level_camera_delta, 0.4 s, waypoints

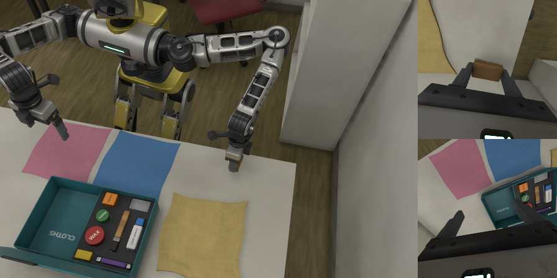R -463 821 604, 0 100 0, 92 0 -39, 110. L 89 1048 635, 0 100 -1, 36 1 93, 61. Base. Camera 1132, 0 82 57, 100 0 0

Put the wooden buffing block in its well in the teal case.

R500500500 L391447448501557500495 B500500500
